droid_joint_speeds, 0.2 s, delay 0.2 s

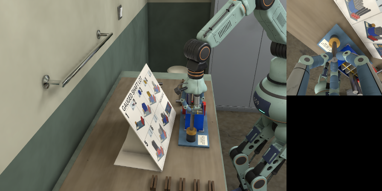R joints -22 34 82 -4 57 119, 521 217 174, 0 0 -100, -8 -100 0, 10, tips 0 -12 146, 11 7 146, -12 7 146. Torso joints 280. Base. Camera 873 1107 750, -15 -87 -47, -98 18 -3

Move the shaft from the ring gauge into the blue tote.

[0.00, -0.06, -0.06, 0.00, 0.12, -0.01, 1.00, 0.000, 0.000, 0.000, 0.000, 0.000, 0.000, 0.000, 0.000, 0.000, 0.000, 0.000, 0.000, 0.00]
